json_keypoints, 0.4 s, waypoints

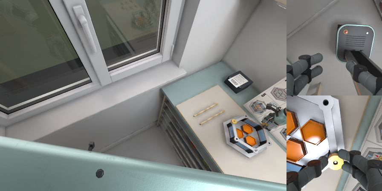R 468 -615 103, 0 0 -100, 82 -57 0, 17, tips 0 -18 145, 12 14 146, -12 19 147. L 132 240 107, 0 0 -100, 0 -100 0, 38, tips 0 28 146, 12 -27 147, -12 -27 147. Base. Camera 120 10 826, 51 8 -86, 15 -99 0
{"right": {"points": [468.0, -614.9, 222.8, 452.9, -604.4, 102.8, 483.6, -625.7, 102.9], "thumb": [0.0, -18.3, 145.1], "index": [11.5, 13.8, 146.3], "middle": [-11.5, 18.6, 146.9]}, "left": {"points": [132.2, 239.8, 226.5, 132.0, 210.9, 106.5, 132.0, 269.2, 106.6], "thumb": [0.0, 28.4, 145.7], "index": [11.5, -27.0, 146.6], "middle": [-11.5, -27.0, 146.6]}, "base": [0.0, 0.0, 0.000]}

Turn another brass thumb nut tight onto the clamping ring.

{"right": {"points": [466.9, -617.8, 223.4, 465.8, -606.7, 103.4, 467.0, -630.0, 103.5], "thumb": [0.0, -8.3, 141.6], "index": [11.5, 7.0, 143.8], "middle": [-11.5, 8.7, 143.8]}, "left": {"points": [131.1, 239.2, 226.7, 131.2, 210.9, 106.6, 131.2, 268.6, 106.8], "thumb": [0.0, 28.2, 145.6], "index": [11.5, -27.4, 146.9], "middle": [-11.5, -27.4, 146.9]}, "base": [0.0, -0.9, -0.001]}
